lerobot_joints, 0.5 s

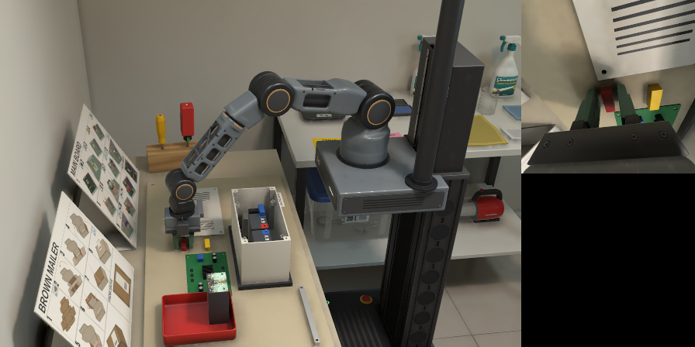R joints -15 68 69 0 42 -75, 600 147 827, 0 0 -100, -100 1 0, 30. Torso joints 592. Base. Camera 595 1575 1920, -12 -84 -52, -99 13 2
{"j1.pos": -15.1, "j2.pos": 68.5, "j3.pos": 68.8, "j4.pos": 0.3, "j5.pos": 42.4, "j6.pos": -74.6, "grip.pos": 32, "t1.pos": 592.0, "forward.pos": 0.0, "left.pos": 0.0, "turn_left.pos": 0.0}

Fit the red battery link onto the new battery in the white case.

{"j1.pos": -15.1, "j2.pos": 68.6, "j3.pos": 68.7, "j4.pos": 0.2, "j5.pos": 42.5, "j6.pos": -74.6, "grip.pos": 0, "t1.pos": 592.0, "forward.pos": 0.0, "left.pos": 0.0, "turn_left.pos": 0.0}
